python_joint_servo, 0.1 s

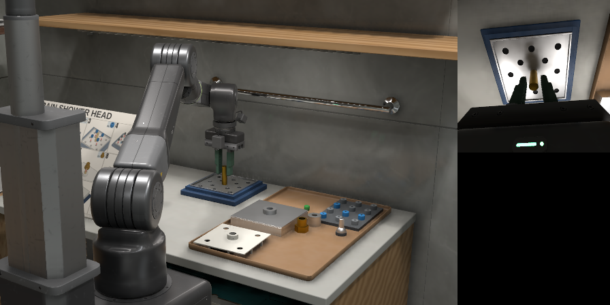R joints -23 68 36 0 75 22, 746 227 69, 0 0 -100, 2 -100 0, 26. Torso joints 476. Base. Camera -892 -849 677, 81 52 -27, 55 -84 1
arm.servo_j([-0.410, 1.189, 0.635, 0.000, 1.314, 0.388])
arm.gripper.move(0.026)
torso.move(0.476)
base.move(0.000, 0.000, 0.000)

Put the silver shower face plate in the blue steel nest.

arm.servo_j([-0.410, 1.189, 0.631, 0.000, 1.320, 0.391])
arm.gripper.move(0.028)
